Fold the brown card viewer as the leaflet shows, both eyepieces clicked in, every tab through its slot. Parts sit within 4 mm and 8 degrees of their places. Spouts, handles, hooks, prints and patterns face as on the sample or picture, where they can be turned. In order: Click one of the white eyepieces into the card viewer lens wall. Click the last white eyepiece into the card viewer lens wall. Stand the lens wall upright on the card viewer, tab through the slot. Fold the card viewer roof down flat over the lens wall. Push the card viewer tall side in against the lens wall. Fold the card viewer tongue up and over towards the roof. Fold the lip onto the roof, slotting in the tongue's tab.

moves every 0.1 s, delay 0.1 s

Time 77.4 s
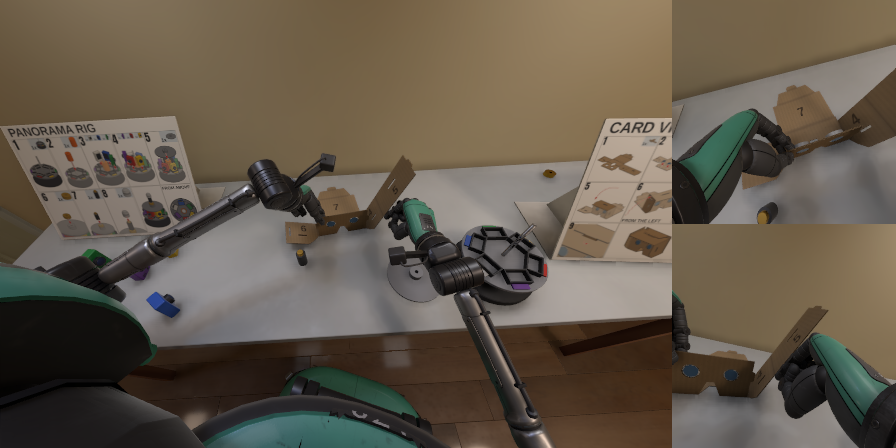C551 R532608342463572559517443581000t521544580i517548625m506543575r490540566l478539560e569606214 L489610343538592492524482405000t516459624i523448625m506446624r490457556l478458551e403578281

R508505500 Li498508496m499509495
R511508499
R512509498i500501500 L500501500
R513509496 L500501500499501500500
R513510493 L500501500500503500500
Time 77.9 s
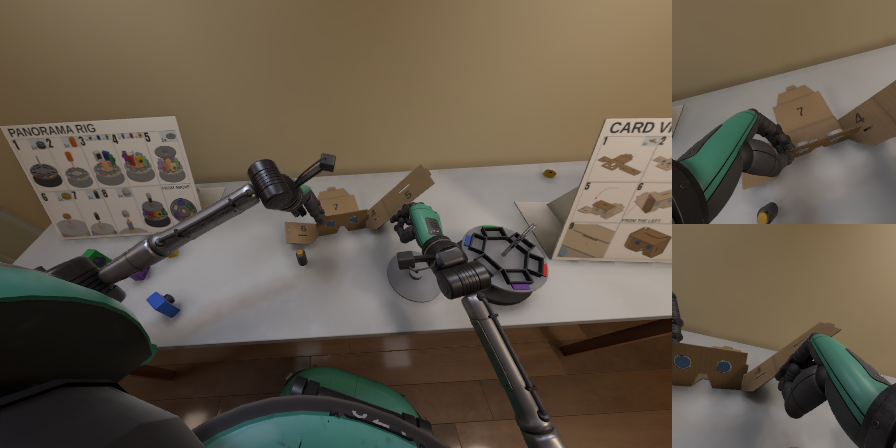C551 R536611341463572559517443581000t521544580i517546624m506543575r490540566l478539560e572605213 L489610343538592492524482405000t516459624i523448625m506446624r490457556l478458551e403578281

R510509489i500502501 L500501500500506500500
R505507483i500502501 L500501500499509499500
R501505479500499500500 L499500500499511499500
R499505478 L499500500500511500500
R499503483 L500500500500509500500t503481491i498510496m499509496
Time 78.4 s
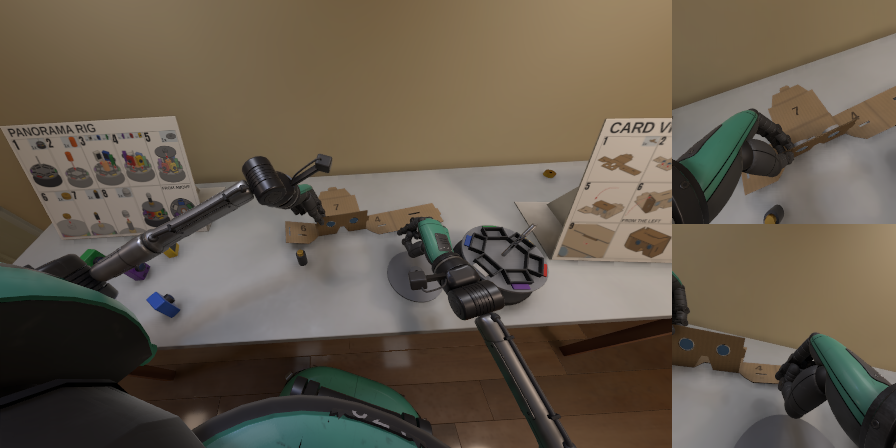C551 R539615332462572558516443581000t521544580i518548625m506543575r490540566l478539560e576603203 L489610343536592486509482402000t516459624i523447625m506446624r490457556l478458551e401575281

R500501491
R500500498
hold
hold
hold
R496500498 L495500500500500494500
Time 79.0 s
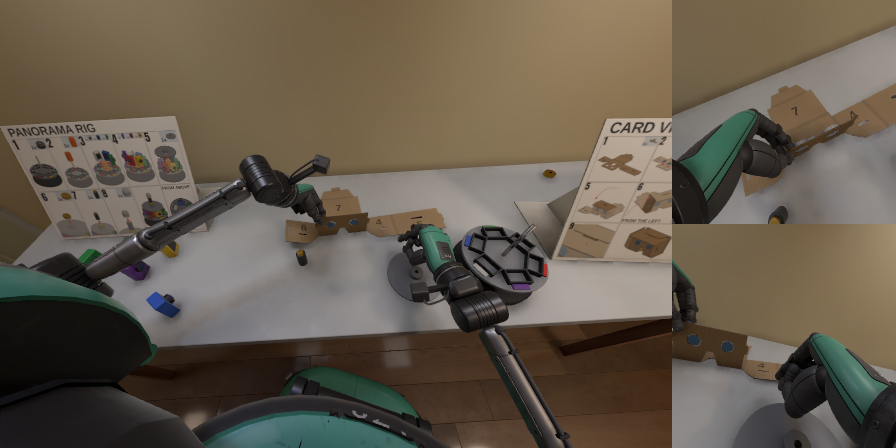C551 R539616330462572558516443581000t521544580i518548625m506543575r490540566l478539560e576603200 L489610343536592484505482402000t516459623i524447625m505447624r490457556l478458551e400575280

R493501497 L490500500501500487500t502480492m500507496
R491501496 L487500499501500484500
R491501496 L488500499500500484500
R492501496 L488501500500500484500e479479483
R493501497 L489502500501500484500
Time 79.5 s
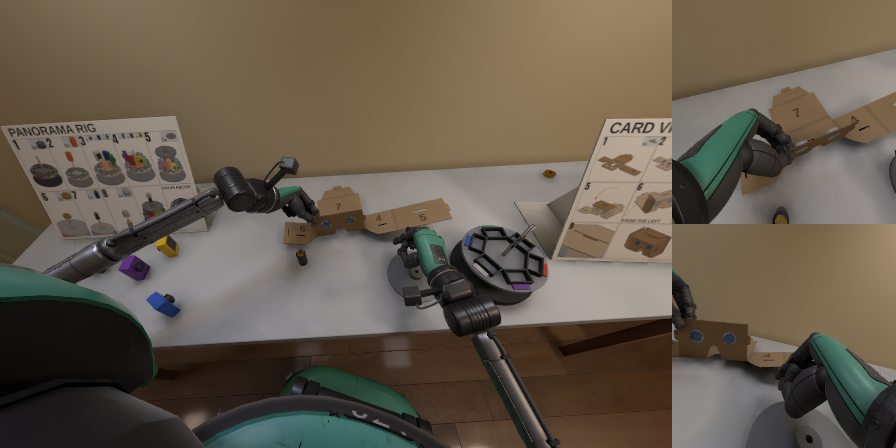C551 R535616328462572558516443581000t521544580i518548625m506543575r490540566l478539560e572603199 L484610343558580485500481402000t516459624i524448625m505446624r490457556l478458551e389567271

R495500498 L488502500501500485500
R498500499 L489502500501499486500
L493501500500499491500
L498501500500500496500
hold
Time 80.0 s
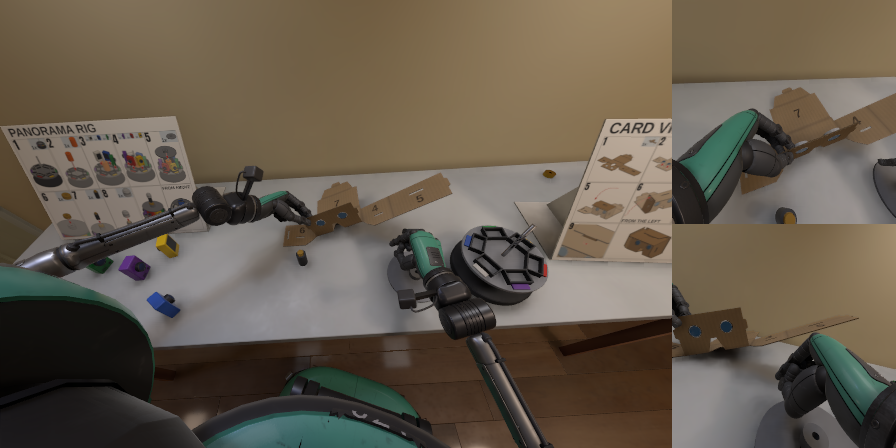C551 R534617327462572558516443581000t521544580i518548625m506543575r490540566l478539560e571604198 L481610342572568486497483402000t516459624i524447625m505446624r490457556l478458551e384560267

L500500500
hold
R500500502
R499500514
R499499528
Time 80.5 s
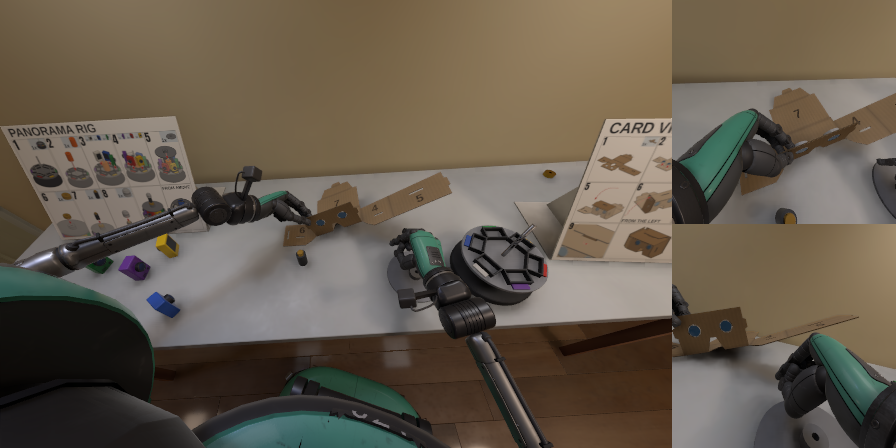C551 R534617328462572558516443581000t521544580i518548625m506543575r490540566l478539560e571604199 L481611342572567486496483402000t516459624i524447625m505446624r490457556l478458551e384560267

R499499535 L502500500500500502500t501481492i497510496
R499498534 L505499500499500505500
R498494524500500504500 L509498500499500511500
R497491514500500507500 L512498499499500516500
R497488506499500510500 L514498500499500518500
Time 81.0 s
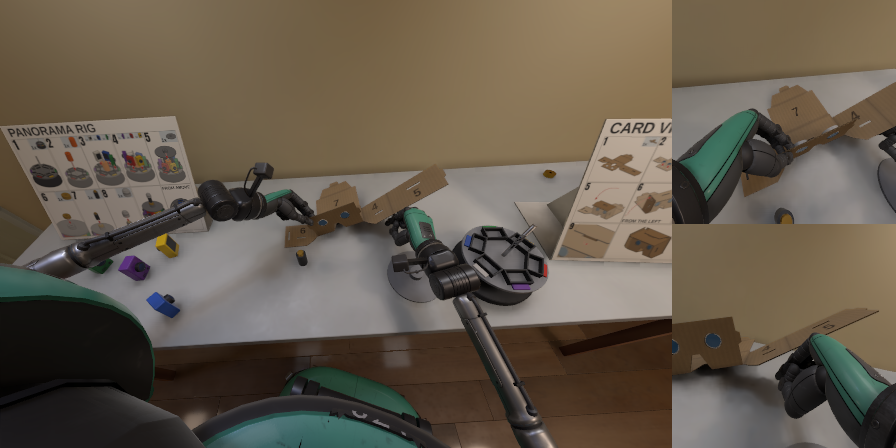C551 R533615344458570558519444581000t521544580i518548625m506543575r490540566l478539560e571605215 L483610342562577485499482402000t515459624i523447625m505446624r490457556l478458551e388565269

R497485503500500512500 L514499500499500519500
R497485502500500512500 L514500500499501520500
R496487502500500511500 L514501500499501518500
R497491501500500507500 L509501500499500512500
R499496500500500503500
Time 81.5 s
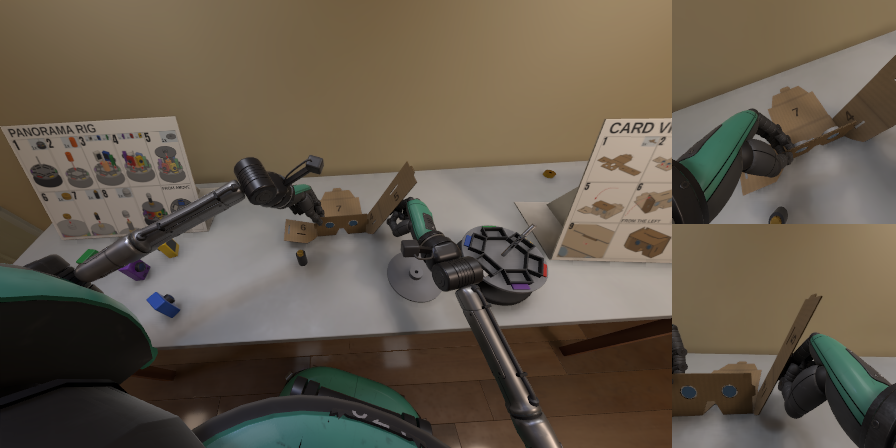C551 R531608345446562558528449581000t521544580i518548625m506543575r490540566l478539560e570605216 L489610343537591485504482402000t515459624i523447625m505446624r490457556l478458551e398574279

hold
hold
R493494500499500507500
R486488500498499513500 L500501500501500500500i498511496m501507497
R482486500498499513500 L500501499
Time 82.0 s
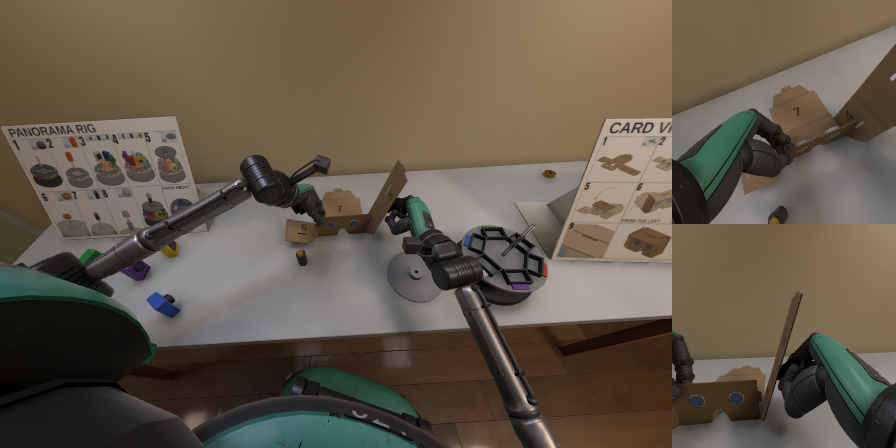C551 R528605345440556557533453582000t521544580i518548625m506543575r490540566l478539560e569606217 L489610343535592485505482402000t515459624i523448625m506446624r490457556l478458551e400575281

R482487500499499510500
R483491499500500506500
R485494499
R488497499
R491497499i499500500e496500501
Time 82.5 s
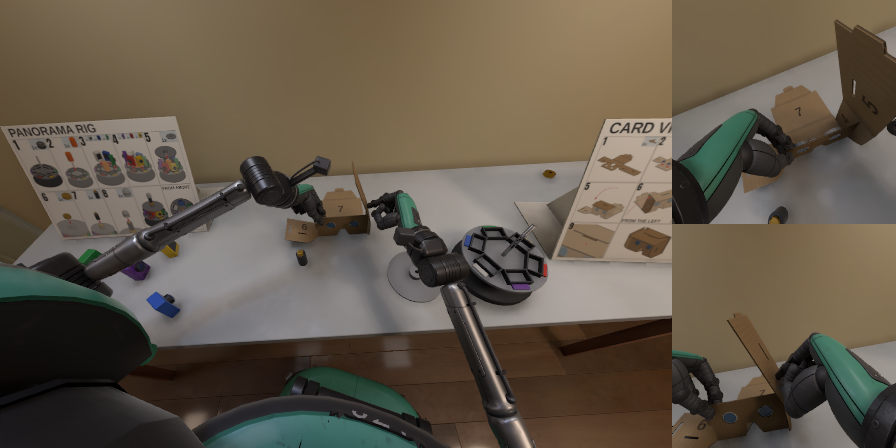C551 R520600345434551556537457582000t521544580i518548625m506543575r490540566l478539560e562607217 L489610343535592486505483402000t515459624i524448625m507446625r490457556l478458551e400575281

R487497499500500497500e496500503
R481495499500500493500e493500505
R475493499500500491500i500499500e489500507
R473492499501500490500e489500508
R473492498501499490500e490500509
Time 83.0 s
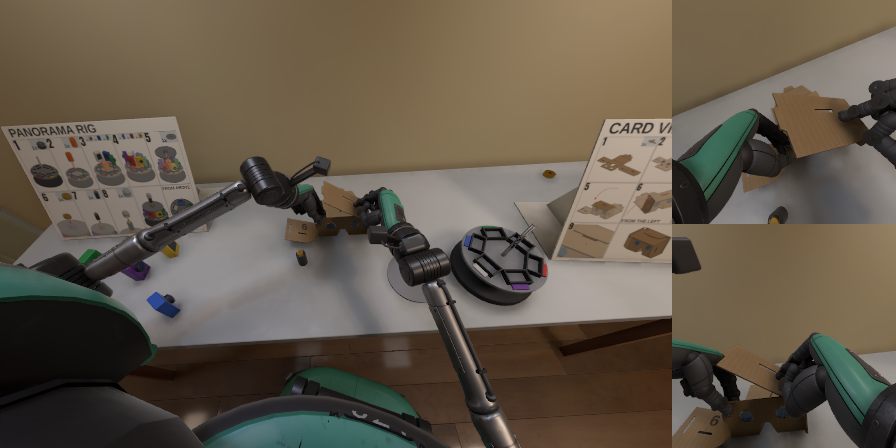C551 R511598344440557556533454582000t521544580i517548625m506543575r490540566l478539560e559607219 L489610343535592486505483402000t515459624i524448626m507446625r490457556l478458551e400575281

R475493498501499491500e492500509
R484495499500500494500i500499500e495499507
hold
hold
Ri500501500
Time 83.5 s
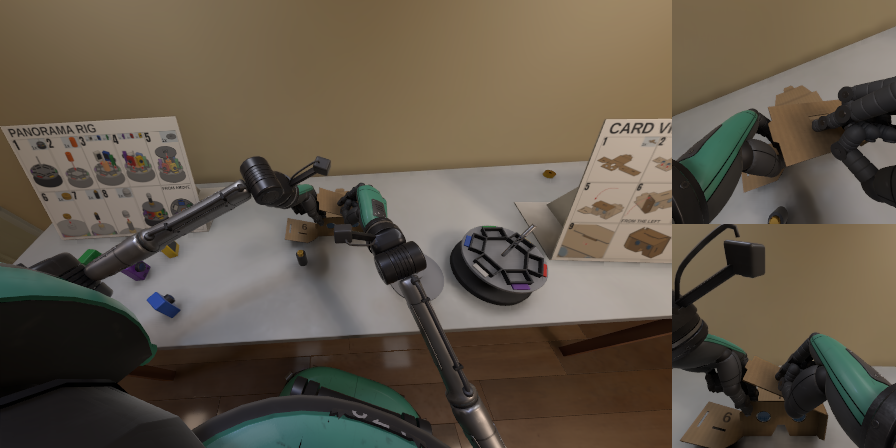C551 R503596343446563556527450582000t521544580i517547624m506543575r490540566l478539560e555606222 L489610343536592486505483402000t515459624i524448626m507446625r490457556l478458551e400575281

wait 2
L500500500t500489496i498505498m499503499
L500499500t499500500i500501500m500501500
Ri499503501 L500498500t500501500i500499500m500499500
L498497499501500500500t500501500i500498500m500498500
R499501499501499499500 L491497499503500500500t500501499m500498499
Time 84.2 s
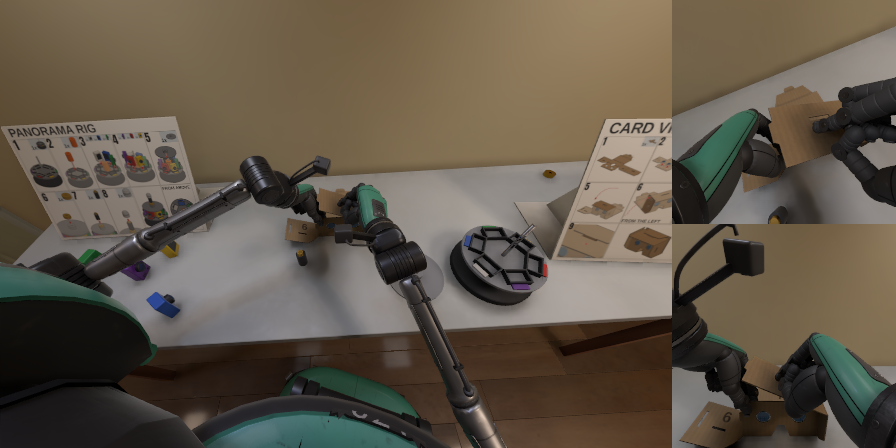C551 R503596343446563556527450582000t521544580i518546624m506543575r490540566l478539560e555606222 L489610343535592485505482402000t515462624i524447626m507445625r490457556l478458551e400575281

R498504499501499497500i499503501e510500503 L482498498506499499500t500502500i500497500m500497500
R496508499501498494500i500501500e516499506 L475500497510498499500t500508500i500490500m500492500r500502504l501502502
R495512499502497492500e518498507 L473501495513498498500t500514501i500485500m500487501l500501503
R495513498501498491500e513498506 L476502494516499498500t500517500i500483499m500484500r500502507l500502505
R496513499500499491500i499502501e507499505 L481503492517499498500t500516500i500484500m500484500l500501504
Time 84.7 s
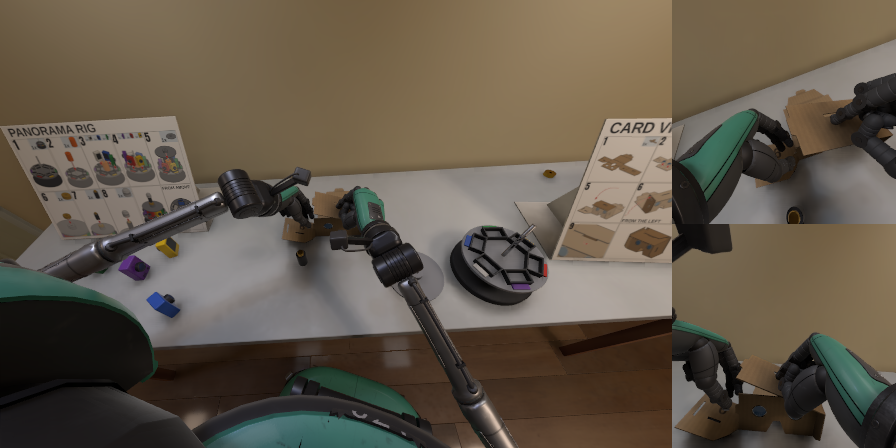C551 R501600343450566556520446582000t521544580i517548624m506543575r490540566l478539560e561606225 L478609342538593502508499400024t515472625i524434626m507433625r490459559l478459554e387563270

R497511500500500493500i499503501e502499503 L483503491518499498500m500490500r500500504
R497511500500500494500i500501500 L483504492518498498500r500500502l501500502
R498511500500500495500i500498499 L484505492518499497500r500500502
R498510499500500495500 L485506491518499497500l500500502e493485489
R499508499i500497499 L486508492516499498500m499500500r500500501
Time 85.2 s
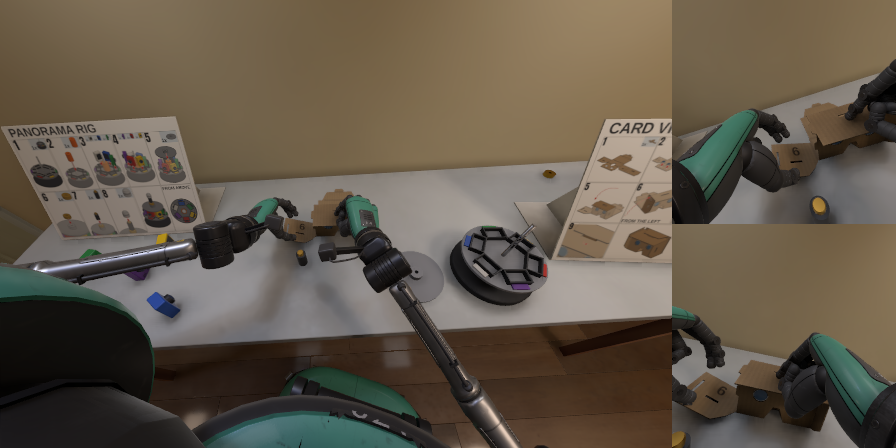C551 R500606343458571556513443581000t521544580i517550625m506543575r490540566l478539560e561606226 L469611339542585532510531405049t515485624i524421626m507421625r490460565l479461558e380550263

R499508500 L487512494513498498500l500500501
L489520497508499499500
Ri501495499 L493524499
Ri501494498 L498517500
L500507500
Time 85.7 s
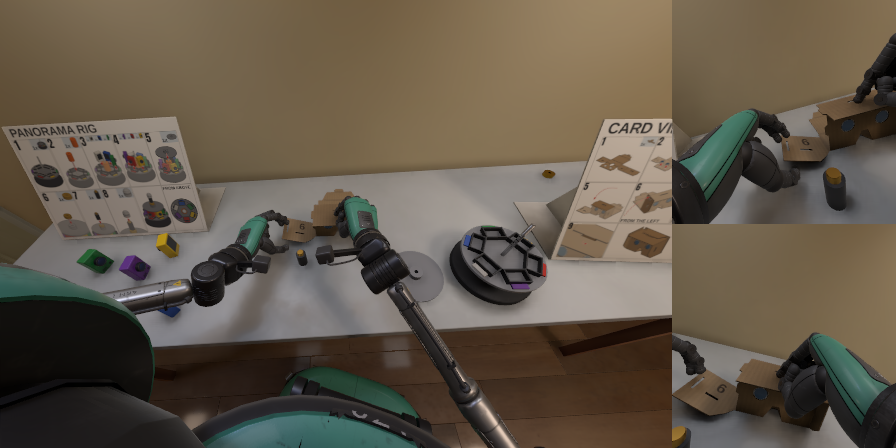C551 R500606343459571557512442581000t521544580i517552626m506543575r490540566l478539560e561606226 L464618337543578546512545412050t515486624i524421626m506421625r490460566l478461559e380557255

hold
Ri501493498
hold
Ri501493497
Ri501491496 L500500502
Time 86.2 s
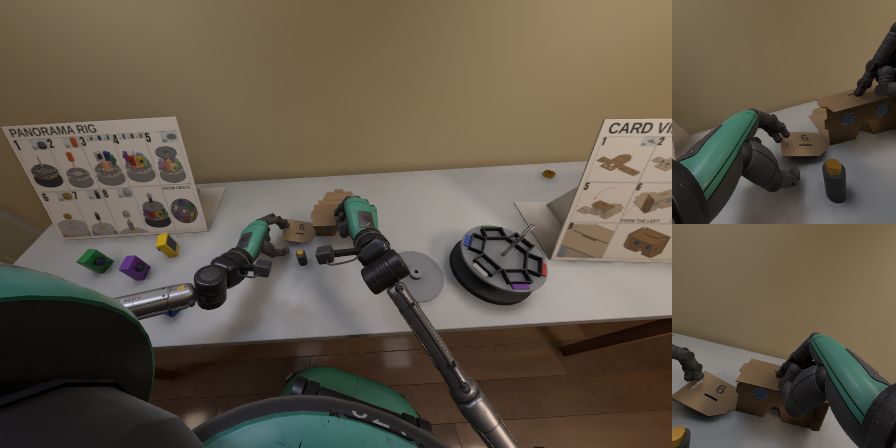C551 R500606343459571557512442581000t521544580i517551625m506543575r490540566l478539560e561606226 L464620337543578546513545412050t515486624i524421626m506421625r490460566l478461559e380559254

hold
Ri502487495
Ri502489496
Ri502488495
Ri502488495
Ri502487495 L498500504
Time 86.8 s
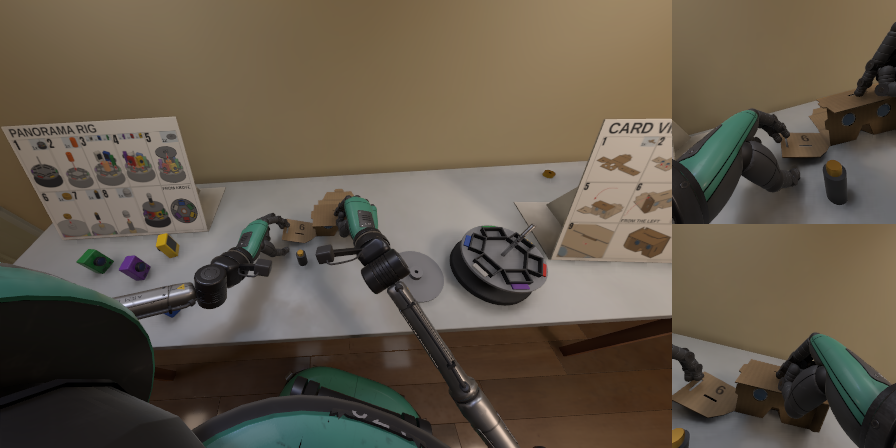C551 R500606343459571557512442581000t521544580i517550625m506543575r490540566l478539560e561606226 L464620337542578546513545412050t515486624i524421626m506421625r490460566l478461559e380559254

Ri502487494 L495501508500501500500
Ri503486494 L494502513
Ri502487494 L495502517e501500507
Ri502489495 L498497517
Ri501488494 L501489515
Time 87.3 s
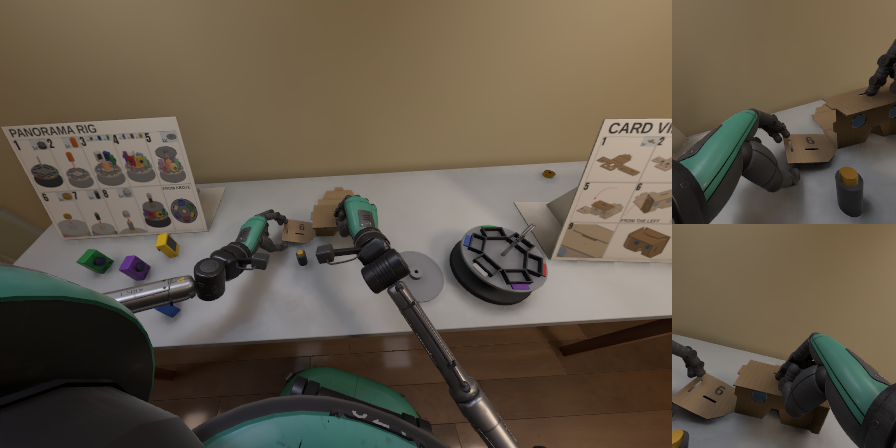C551 R500606343459571557512442581000t521544580i521545624m506543575r490540566l478539560e561606226 L462620343543578546512545412050t515486624i524421626m506421625r490460566l478461559e381559257

Ri499487494 L506483511
Ri502487494 L512477507
L517476504
Ri502491495 L522477503
Ri501492496 L523482502
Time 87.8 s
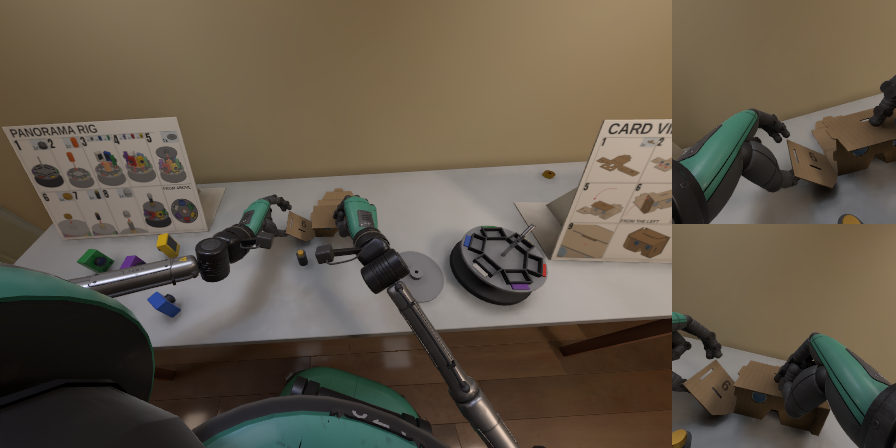C551 R500605343459571557512442581000t521544580i519542623m506543575r490540566l478539560e561606226 L467611347543578545512545412050t515486624i524421626m506421625r490460566l478461559e381557261

Ri501494497 L523487502
Ri501495497 L521492501
L518496501
L514498501
L512499501
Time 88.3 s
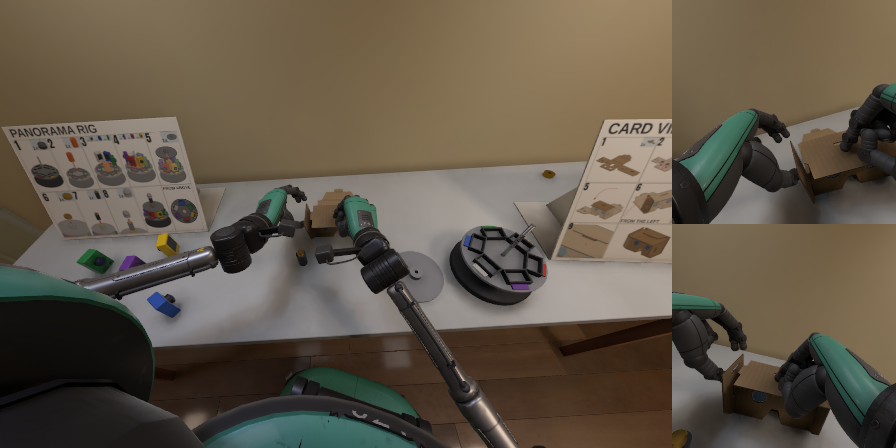C551 R499605343459571557512442581000t521544580i518544623m506543575r490540566l478539560e561606226 L478605347543578545512545411049t515485624i524421626m506421625r490460566l478461559e386567263

L509500501
Ri502492496 L505500501
hold
Ri501489495 Lt504501500
Ri498490495 Lt506502501
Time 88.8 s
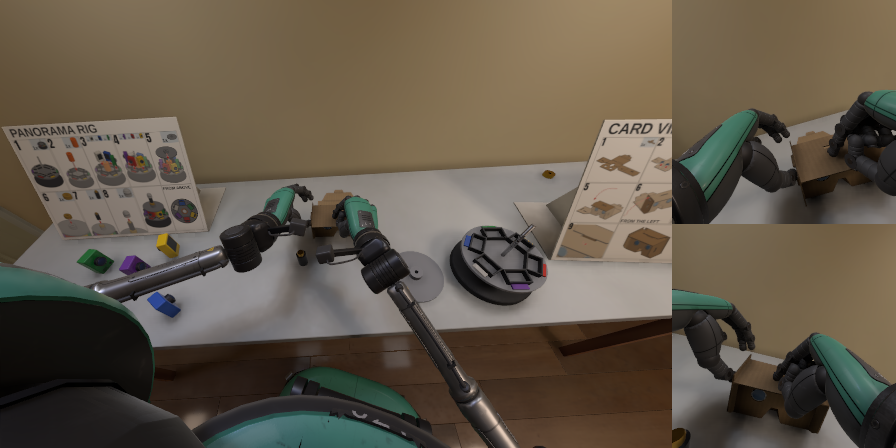C551 R500606343459571557512443581000t521544580i523543623m506543575r490540566l478539560e561606226 L481605347543578545511545411048t511484624i524421626m506421625r490460566l478461559e388571263

Ri498491495 L501500501500500499500
Ri502491496 Lt504501500
Ri502492496
R501509501 L495501502499502501500t505506500i500494500m500494500
R502505501i502493496 L484500503498506504500t505514500i500489500m500489500e484466507
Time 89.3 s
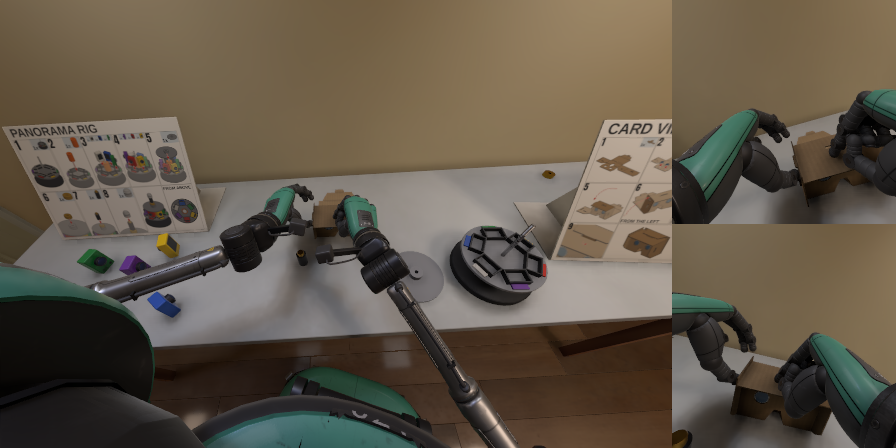C551 R500605343459571557512442581000t521544580i518542622m506543575r490540566l478539560e561606226 L482605347543578545511545411050t514486624i524421626m506421625r490460566l478461559e388571263

R502500500499500500500 L480499507497510507500t501518500i500485500m500485500e481452512
R503495501i501497498 L482497514496512509500t498516500i500484500m500483500
R509491501i500499500e510498504 L485496521496513510500t497511499i500487499m500487500
R517491501i498506504e519496505 L487496524496514511500
R521496501i498510505e522496502 L488496525495514511500
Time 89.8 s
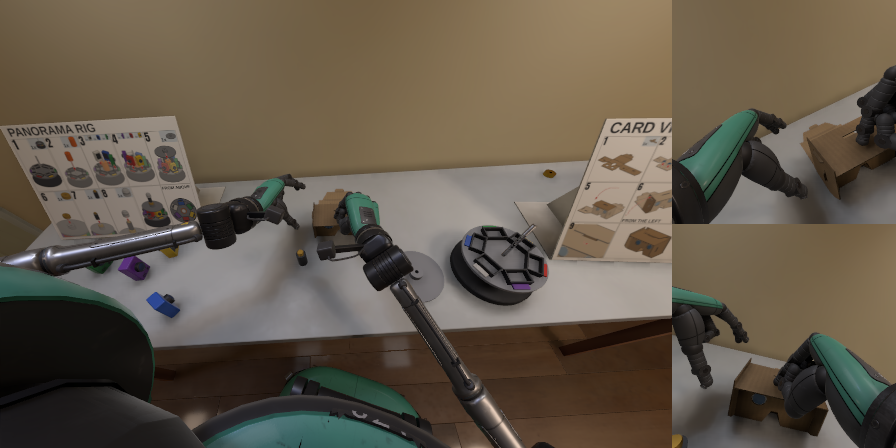C551 R502602343459572556512443581000t521544580i519537620m506543575r490540566l478539560e566605227 L473604352539587532487539409096t516509624i524398625m506398626r490460566l478461559e382549270

R521500501e519496499 L489495525495514511500
R516505501e513498497 L490496525496514510500
R510509500i500502501e507499496 L493498525496514510500
R505512500e502500495 L498501526496515510500
R502512500e499501496 L506504525496515511500
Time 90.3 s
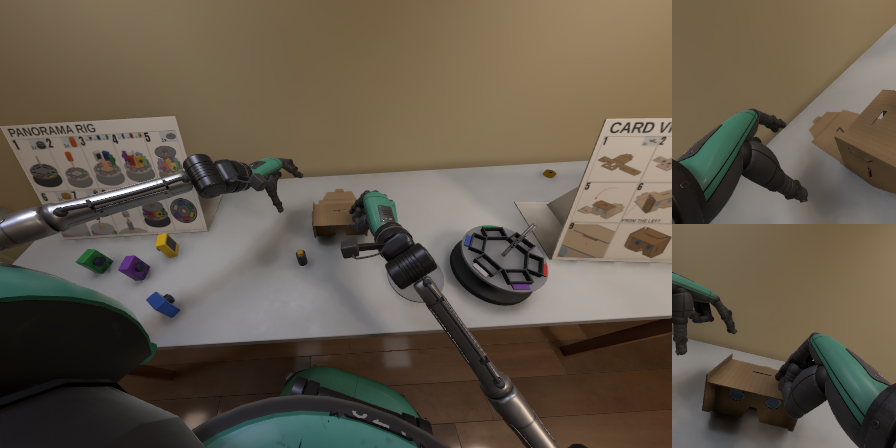C551 R510604343459572556512443581000t521544580i517547624m506543575r490540566l478539560e572604226 L468603364528595517460528413096t515510624i524399626m506397625r490460566l478461559e384549276

R500509500e498501497 L512508525496515511500
R500509499e498501497 L515510525495515511500
R500509499i499500500e499501497 L516511526495515511500
R500508498e499501496 L516512526496515511500
R501508496i500498499e500501495 L515511526496515511500
